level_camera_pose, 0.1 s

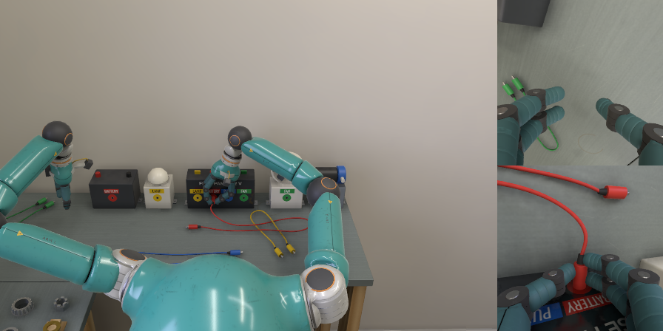R -101 852 1250, -35 94 -1, -93 -35 -12, 7, tips 0 -13 145, 12 11 147, -12 12 147. L -521 772 1129, -16 97 18, 41 23 -88, 32, tips 0 25 146, 12 -24 147, -12 -24 147. Base. Camera 905, 1 50 86, 100 -1 0
R475713562465594499407465488007t500500500i500500500m500500500 L370693532484597518541523412032t500500500i500500500m500500500 B500500500

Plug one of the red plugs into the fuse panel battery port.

R475713562465594499407465488000t500512495i500491496m500489496 L370693532484597518541523412033i500500499m500500499
